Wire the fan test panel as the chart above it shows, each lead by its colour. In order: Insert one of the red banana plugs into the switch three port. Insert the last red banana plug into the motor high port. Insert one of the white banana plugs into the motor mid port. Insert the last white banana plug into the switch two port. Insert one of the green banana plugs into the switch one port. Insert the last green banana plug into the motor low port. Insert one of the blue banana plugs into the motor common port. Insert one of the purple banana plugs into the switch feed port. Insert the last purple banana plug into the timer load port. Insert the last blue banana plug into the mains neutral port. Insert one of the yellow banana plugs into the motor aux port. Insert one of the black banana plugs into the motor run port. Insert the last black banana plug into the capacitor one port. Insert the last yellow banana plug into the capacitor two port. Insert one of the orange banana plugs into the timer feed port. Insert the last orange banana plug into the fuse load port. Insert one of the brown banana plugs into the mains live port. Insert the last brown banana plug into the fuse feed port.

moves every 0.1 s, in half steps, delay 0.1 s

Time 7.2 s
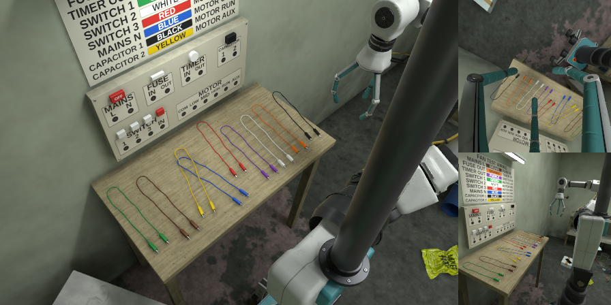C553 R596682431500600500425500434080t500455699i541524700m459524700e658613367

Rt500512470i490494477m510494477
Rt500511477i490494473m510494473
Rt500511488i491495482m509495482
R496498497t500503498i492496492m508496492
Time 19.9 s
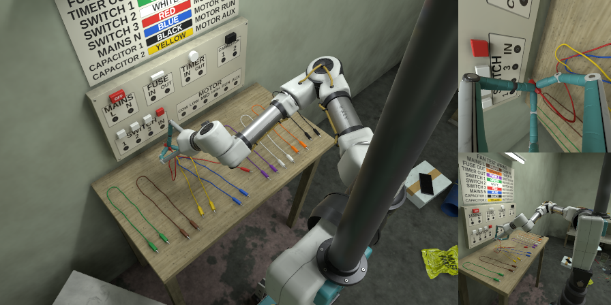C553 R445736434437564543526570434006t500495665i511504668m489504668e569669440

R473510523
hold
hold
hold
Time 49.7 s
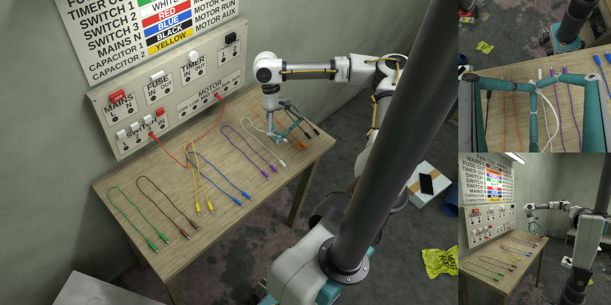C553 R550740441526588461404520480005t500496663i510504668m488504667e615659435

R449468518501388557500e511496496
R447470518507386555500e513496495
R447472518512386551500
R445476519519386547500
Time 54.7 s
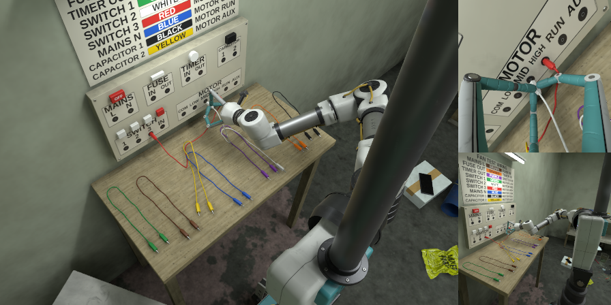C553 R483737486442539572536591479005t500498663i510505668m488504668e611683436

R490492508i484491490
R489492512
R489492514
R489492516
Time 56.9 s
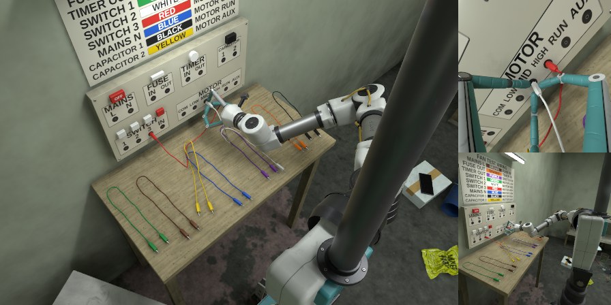C553 R482736487439527575528595489020t500484668i513508667m486508667e611686435

R511510478533494529500i501500500m501500500e500540490
R505506485524494521500i499500500
hold
hold
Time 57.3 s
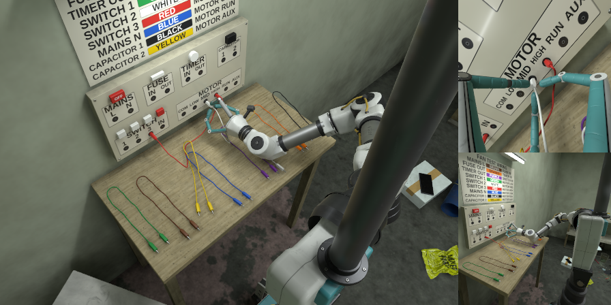C553 R484736485435506576514599505020t500483668i515508668m486509667e612693433

R499496494m500499500
hold
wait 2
R500496498t500503500i497498500m502499500
R500494500t500505500i496497500m504498501
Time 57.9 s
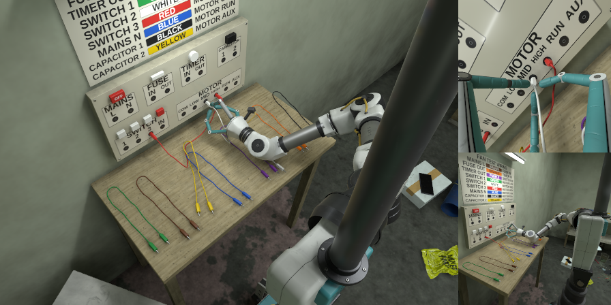C553 R484736484434504575513599506019t500484668i514508668m487508667e612693433

Rt500505500i496497500
R498492500t500505500i495498500m504498500
R496492499t500505500i495498500m505497500
R494492501t500505500i495498500
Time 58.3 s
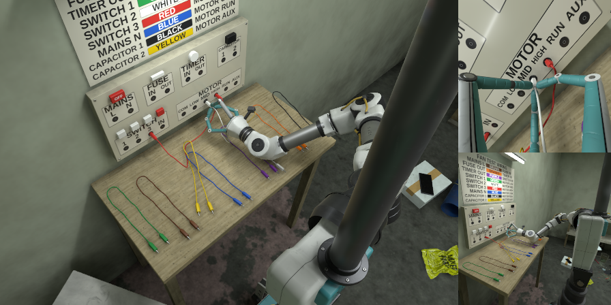C553 R484735485434504575513599506006t500491668i508505668m492505668e612693433

R493494505t500505500i500499500m500500499
R490494510t500505497i494496496m506496496
R491496514t500512491i484491489m516490489
R491496516t500510492i485491491m515491491
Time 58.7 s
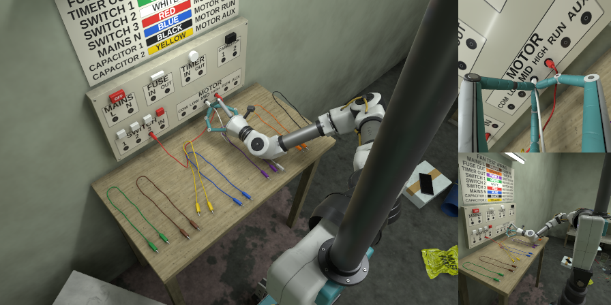C553 R483735485434504575513599506005t500494667i508505667m491505667e611693433

R489494516t500511493
R487492514t500512493i484491491m516491492
R486492509i483490490m517490491
R486496507t500513492i482490490
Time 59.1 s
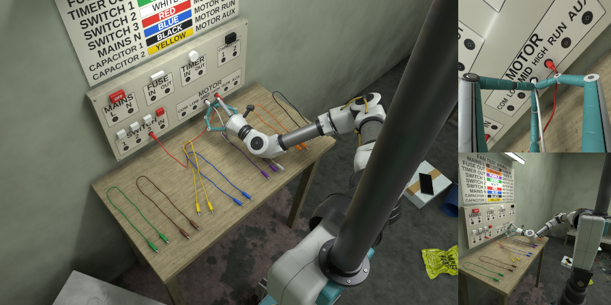C553 R482735486434504575513599506005t500493666i509505667m491505666e611693433

R493498505i482490490m518489490
Rt500514491i481489489m519489489
R494500507
Rt500515490i480489488m520488488
Rt500516490i479488487m521488488
hold
Rt500517489i478488486m522487487
Rt500518488i477487485m523487486
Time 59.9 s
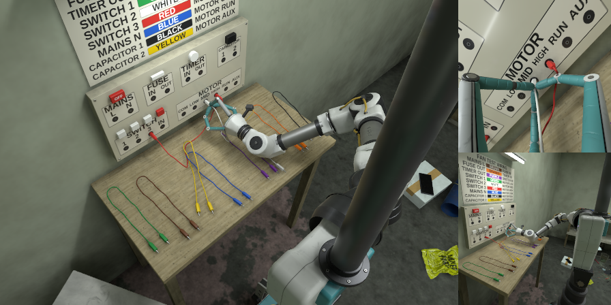C553 R482735486434504575513599506005t500493666i509504666m491505666e610694433

hold
R495500503t500510492i485492490m515491491
R498500502t500496498i499500497m501500498
R500498500t500486501i510506501m491506501
R500496498t500484503i512508502m488508502
R503496495t500487503i511507503
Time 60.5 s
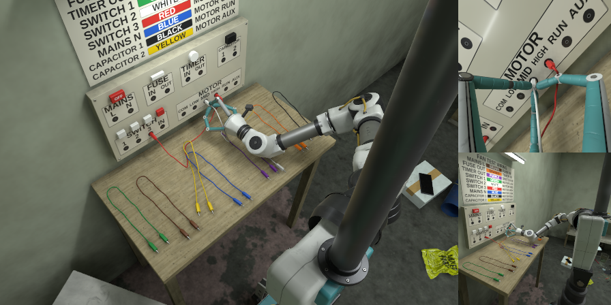C553 R482736487434504575513599506018t500484666i513507666m487508666e610694433

R506494491t500496501i504503501m496502501
R521486476495498497500t500501500
R539474457485496493500
R561462439465494481500t500501500
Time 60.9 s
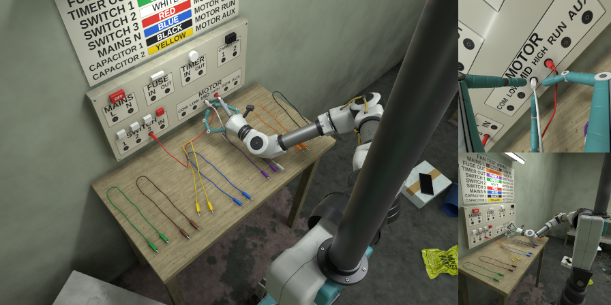C553 R484735484434507575514599504033t500477668i520512668m480511667e614692433

R576454426447490469500
R579456422436488463500
R572462425435486460500
R563470431439488461500
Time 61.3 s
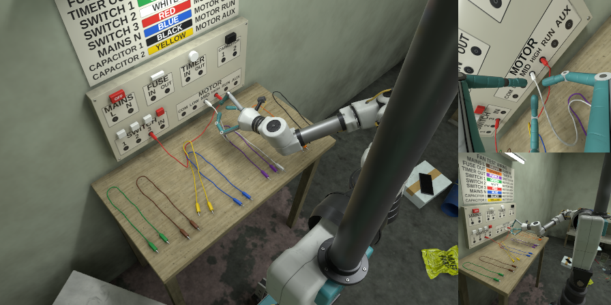C553 R495731475434534567529594480032t500478668i520512668m480511667e627683429

R555478440438490463500
R553484441433498466500
R554488444424510470500
R553490441418524473500e497456504
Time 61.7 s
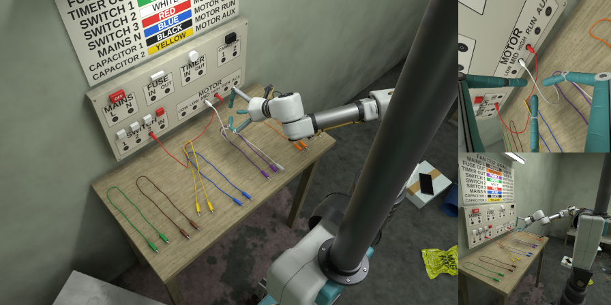C553 R505729464443569545547572449032t500478668i520512668m480511667e637671424

R555494442409544473500e479458514
R553494441409562473500e467458522
R550496445412576472500e454462527
R545498448419586469500e449466528
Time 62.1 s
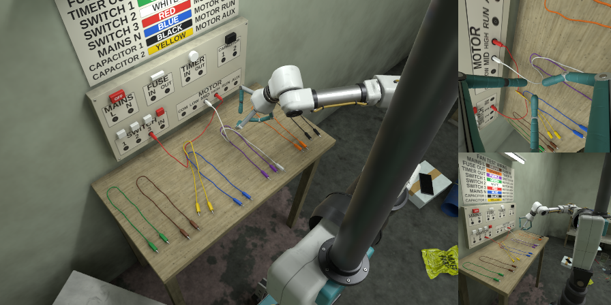C553 R514730456459588523537539416033t500478668i520512668m480511667e635666425

R542500453427596467500e443470529
R542502455436602463500e445476528
R539504457447606461500e444480525
R539506461456608456500e451480523
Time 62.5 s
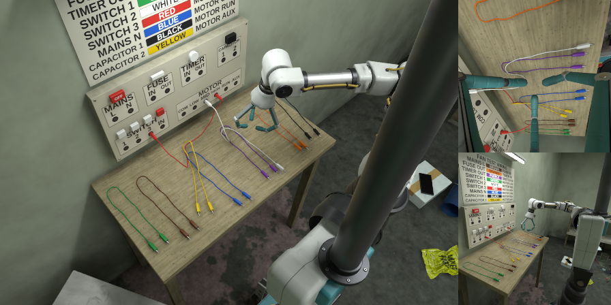C553 R523731447484599499485496401033t500478668i520512668m480511667e625661431

R536508462464610454500
R536508464473612452500
R533512466481612451500
R533514466488612451500e463488513
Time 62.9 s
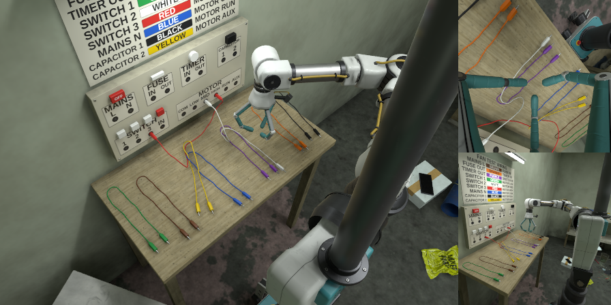C553 R530733441504599485431492428033t500478668i520512668m480511667e618658434

R533516466494614450500
R533516466500614449500
R533516468506614448500
R531518468512614449500e485494505
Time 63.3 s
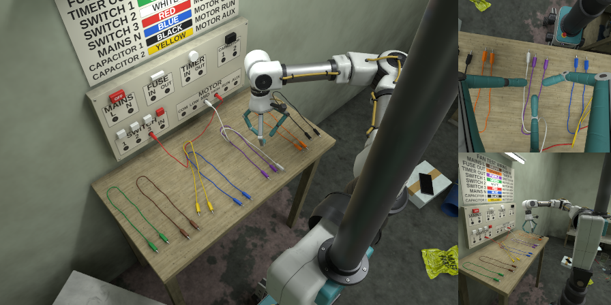C553 R536736436518595476403514481033t500478668i520512668m480511667e613657435

R533520468518614453500e496494501
R533520468523614458500e511496496
R533522468526614460500e522502494
R533524468530616463500e528504491
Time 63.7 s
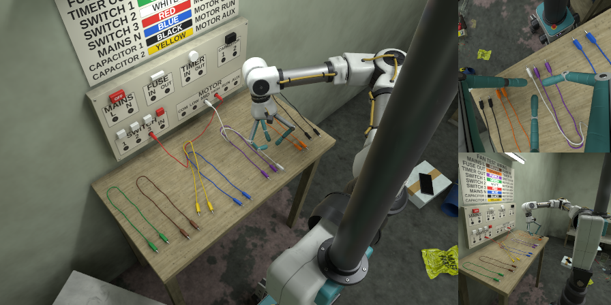C553 R542739431525593473416535541033t500478668i520512668m480511667e613656435

R533526468532616466500e529504490
R533530470532616466500
R531534470532616466500
R528540473532616466500
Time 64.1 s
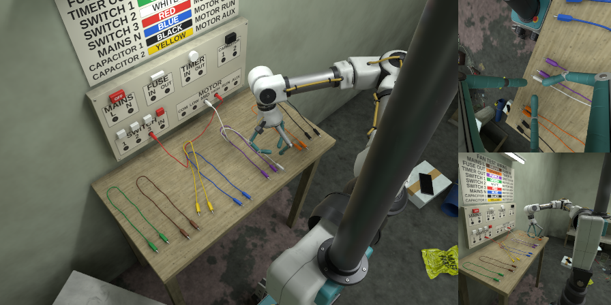C553 R546743427525593472456537582033t500478668i520512668m480511667e616656434

R528546475530612465500
R523552476526600471500
R518556481521578478500
R513550486515554485500e504510499
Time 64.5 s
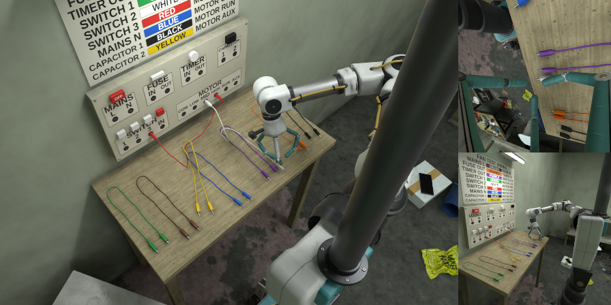C553 R551752423525592472520524595033t500478668i520512668m480511667e620659433

R506536491e500506500
R503520495505514495500
hold
hold
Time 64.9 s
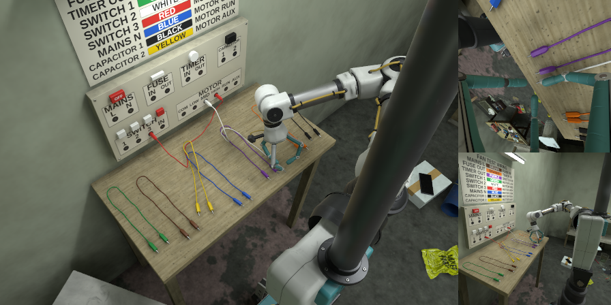C553 R552757422526593472533519592033t500478668i520512668m480511667e620660433

hold
hold
R504512491
R509526486500502500500
R509534486
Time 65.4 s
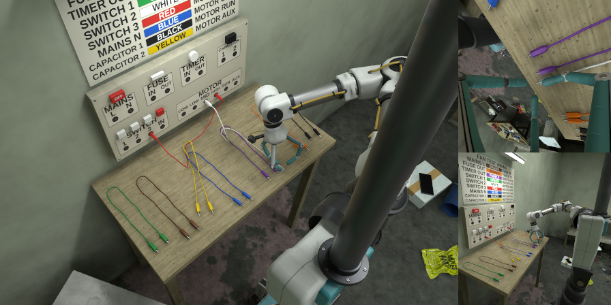C553 R552757422526593472533519592033t500478668i520512668m480511667e620660433

R506534491
R501526494
R501518496
R504510501
